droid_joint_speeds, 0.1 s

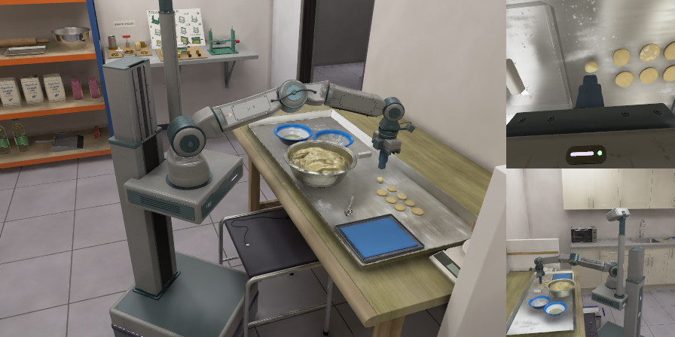R joints -43 69 -38 40 -144 -78 -23, 669 367 79, 0 0 -100, 67 -74 0, 0. Torso joints 448. Base. Camera 759 -1064 837, -34 80 -50, 92 40 1

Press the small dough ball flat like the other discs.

[0.03, 0.16, 0.02, -0.07, 0.04, 0.09, 0.00, 1.00, -0.001, 0.000, 0.000, 0.00]
